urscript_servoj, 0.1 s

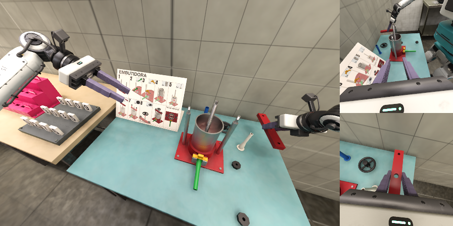R joints 101 84 -115 106 -115 49 44, 523 -481 129, 56 -9 -83, -19 -98 -2, 37. L joints 72 51 -49 79 -55 92 -62, 499 182 328, -7 -82 -57, -100 9 0, 45. Torso joints 347. Base. Camera 153 2 561, 73 2 -68, 3 -100 0
servoj([1.7631, 1.4672, -1.9987, 1.8472, -2.0157, 0.8492, 0.7728]) # right
rq_move(181) # right
servoj([1.2618, 0.8879, -0.8569, 1.3800, -0.9599, 1.6001, -1.0787]) # left
rq_move(165) # left
set_torso([0.347])
set_base([0.000, 0.000, 0.0000])

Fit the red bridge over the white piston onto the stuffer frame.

servoj([1.8206, 1.4982, -1.9246, 1.9111, -1.8853, 0.9221, 0.5727]) # right
rq_move(201) # right
servoj([1.2605, 0.8897, -0.8564, 1.3817, -0.9597, 1.5995, -1.0792]) # left
